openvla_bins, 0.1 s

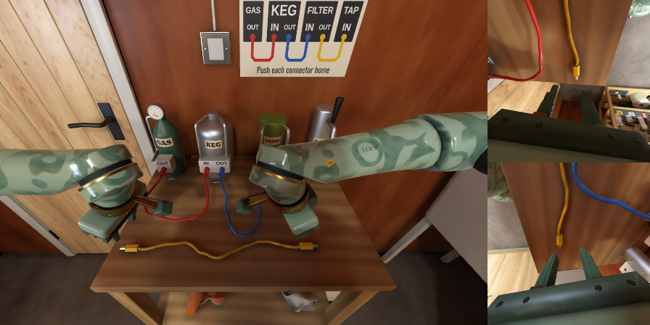R 124 136 427, 34 60 72, -29 -66 69, 40. L -272 142 422, -35 61 71, -28 65 -70, 40. Base. Head 0 38. Camera 471, 0 -79 -61

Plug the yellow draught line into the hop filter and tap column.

134 136 132 128 139 135 94 128 136 131 127 117 121 94 128 128 128 128 128
